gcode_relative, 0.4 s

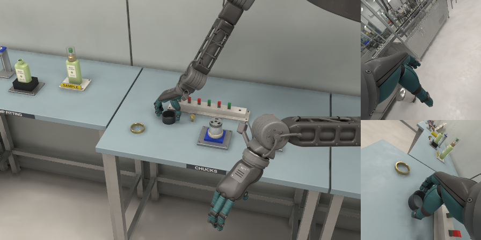R 238 -557 28, 0 0 -100, 40 -92 0, 68, tips 15 5 124, 21 89 126, 4 88 125, -12 89 122. L 599 95 292, 0 0 -100, -100 0 0, 96, tips 15 12 123, 21 -106 124, 4 -106 125, -13 -107 122. Base. Camera 1210 593 1171, -53 -59 -61, -74 67 0

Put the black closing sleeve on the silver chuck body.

T1 G91 G1 X0.0 Y0.0 Z0.0 A0.0 B0.0 C0.0 S55.2
T1 M100 (thumb) 0.1 2.8 0.0
T1 M100 (index) -0.1 -4.3 0.0
T1 M100 (middle) 0.0 -5.3 0.0
T1 M100 (ring) 0.0 -4.9 0.0
